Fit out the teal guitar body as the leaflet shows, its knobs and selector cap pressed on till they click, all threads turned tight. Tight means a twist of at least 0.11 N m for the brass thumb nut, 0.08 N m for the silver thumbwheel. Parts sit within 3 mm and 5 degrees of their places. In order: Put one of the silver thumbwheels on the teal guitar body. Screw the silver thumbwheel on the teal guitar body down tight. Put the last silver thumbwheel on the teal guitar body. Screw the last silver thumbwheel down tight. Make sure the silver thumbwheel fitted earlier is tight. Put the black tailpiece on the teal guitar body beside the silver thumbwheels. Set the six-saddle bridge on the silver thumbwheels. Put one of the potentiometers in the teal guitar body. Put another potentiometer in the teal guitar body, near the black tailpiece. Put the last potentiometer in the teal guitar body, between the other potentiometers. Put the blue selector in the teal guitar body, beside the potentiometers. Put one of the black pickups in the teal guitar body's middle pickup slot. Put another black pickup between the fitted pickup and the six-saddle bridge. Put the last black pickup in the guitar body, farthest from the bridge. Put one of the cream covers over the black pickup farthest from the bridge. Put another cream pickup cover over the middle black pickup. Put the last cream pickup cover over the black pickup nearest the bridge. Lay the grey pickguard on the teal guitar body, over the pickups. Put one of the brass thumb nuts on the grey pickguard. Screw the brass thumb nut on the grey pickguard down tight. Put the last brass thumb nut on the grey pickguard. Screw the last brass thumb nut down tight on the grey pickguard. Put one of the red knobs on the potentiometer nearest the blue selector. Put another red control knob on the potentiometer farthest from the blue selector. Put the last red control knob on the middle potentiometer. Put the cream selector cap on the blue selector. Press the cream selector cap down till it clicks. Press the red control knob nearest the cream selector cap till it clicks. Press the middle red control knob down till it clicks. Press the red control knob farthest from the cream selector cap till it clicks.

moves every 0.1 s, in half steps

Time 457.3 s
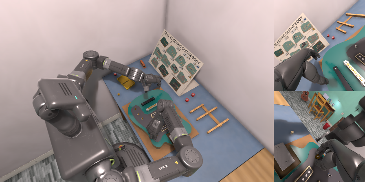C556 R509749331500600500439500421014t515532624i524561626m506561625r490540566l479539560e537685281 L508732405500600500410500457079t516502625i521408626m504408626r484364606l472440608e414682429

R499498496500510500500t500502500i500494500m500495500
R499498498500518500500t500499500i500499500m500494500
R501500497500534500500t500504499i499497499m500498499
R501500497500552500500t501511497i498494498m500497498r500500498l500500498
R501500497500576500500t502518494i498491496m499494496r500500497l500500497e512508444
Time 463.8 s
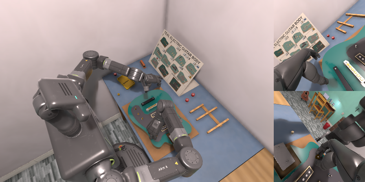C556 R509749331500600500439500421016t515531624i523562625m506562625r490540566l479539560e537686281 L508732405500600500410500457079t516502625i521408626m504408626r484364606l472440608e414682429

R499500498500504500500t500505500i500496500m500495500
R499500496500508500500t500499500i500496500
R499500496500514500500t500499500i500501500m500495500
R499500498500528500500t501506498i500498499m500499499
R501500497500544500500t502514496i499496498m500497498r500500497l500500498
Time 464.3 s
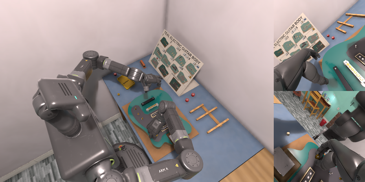C556 R509749331500600500430500428013t515532625i524561625m506558626r490540566l479539560e537687279 L507732405500600500410500457079t516502625i521408626m504408626r484364606l472440608e414682429

R501500497500566500500t502518495i499492498m500496497e510506451
R499498496500590500500t503518494i499492497m500494497r500500497l501500497
R499498496501604502500i499491497r500500497l501501497
R499498496501608502500m499494497r500500497e506512401
R499498496500608500500r500500497l500500498
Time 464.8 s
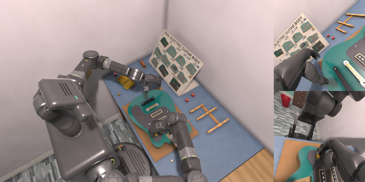C556 R510749331500600499401500511008t513536624i525559625m506558624r490540561l479540555e540690259 L508732405500600500410500457079t516502625i521408626m504408626r484364606l472440608e414682429

R497498499502608499500r500500497l500500498
R497498499502608499500
R497498499502606499500t506516495r500501497l500501498
R496498499503602501500e470528426
R496498499503602501500e444568436
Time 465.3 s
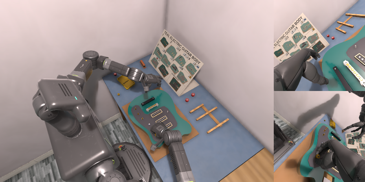C556 R510749331500600500453500588008t513535624i525559625m505557624r490541558l479540553e536693236 L508732405500600500410500457079t516502625i521408626m504408626r484364606l472440608e414682429

R496500499500602500500i497492497m500495498r500501499l500501498e422598453
R496500499500606500500
R498500501500610500500e425586501
R498500501499608498500t506516494i498491497r499501499l500501499
R498500501499608498500
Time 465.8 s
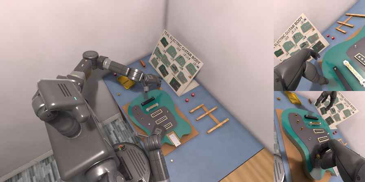C556 R509749330499600500547501588008t514535624i524560625m505557624r490542556l478542551e516715232 L508732404500600500410500457079t516502625i521408626m504408626r484364606l472440608e414682429

R501500502499610498500
R501500502499602498500
R500500500499580498500
R500498500499554498500e466524551
R500498500497526499500
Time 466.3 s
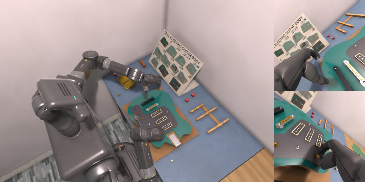C556 R509749330500600501594500535008t515535624i523559625m505557624r490542556l478542551e500730248 L507732405500600500410500457079t516502625i521408626m504408626r484364606l472440608e414682429

hold
hold
R502500499t504514496i499493498m500497499r500501500
Rt501505498i499497499m500499499
R502500499500498500500t500499500i500501500m500501500r500499500
R502500499500496500500t500499500i500501500m500501500r500499500
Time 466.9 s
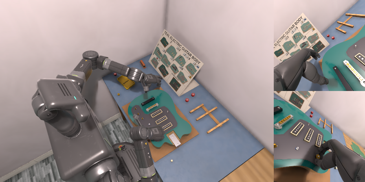C556 R509749330500600501594500535011t515533624i524560625m505557624r490542556l478542551e500730249 L507732405500600500410500457079t516502625i521408626m504408626r484364606l472440608e414682429

R502500499500492500500t500499500i500502500m500502500
R500500500498486501500t500498500i500503500m500503500
R499500498498468501500t500497500i500504500m500505500
R501500497500448500500t501496500m500503500
R501500497500424500500i500501500m500502500
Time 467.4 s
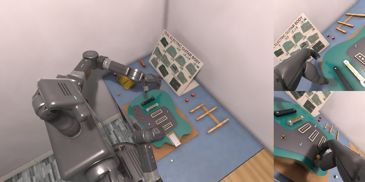C556 R509749331500600500583500556018t515530624i524564625m505562624r490542556l478542551e504727243 L507732405500600500410500457079t516502625i521408626m504408626r484364606l472440608e414682429

R501500497500404500500e574434428
R501500497501394502500
R501500497501390502500t499499500
R499500498501392502500
R499500498501394502500t499501500
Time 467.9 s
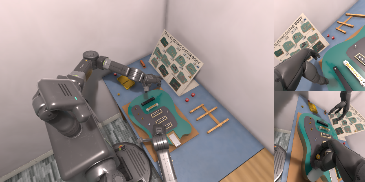C556 R509749331501600499493501600020t515528624i524564625m505562624r490542556l478542551e523708230 L508732405500600500410500457079t516502625i521408626m504408626r484364606l472440608e414682429

R498500501503398501500i500501500e569418524
R500500500501400502500t500501500e566422544
R504500499500398500500
R500500500501392502500
R498500501501392502500
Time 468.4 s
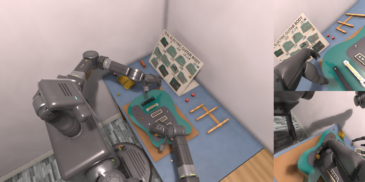C556 R510749331500600500414500552019t516530624i523565625m505562624r490542556l478542551e537694243 L508732405500600500410500457079t516502625i521408626m504408626r484364606l472440608e414682429

R498498501500392500500
R497498499498390501500i500499500
R497500499498388501500m500501500r500500501l500500501e502484606
R497500499500390500500i500499500r500499502l500499501
R497500499499392498500t499499500i500501500
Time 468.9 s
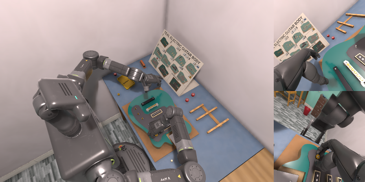C556 R509749331499600501410500455019t516530624i523564625m505563624r490541557l478542551e538691268 L508732405500600500410500457079t516502625i521408626m504408626r484364606l472440608e414682429

R497500497499406498500i500501500l500500501e491480576
R499500496499426498500r500500501l501500501e498466559
R501500496497456499500
R501498497497482499500
R499498498500496500500
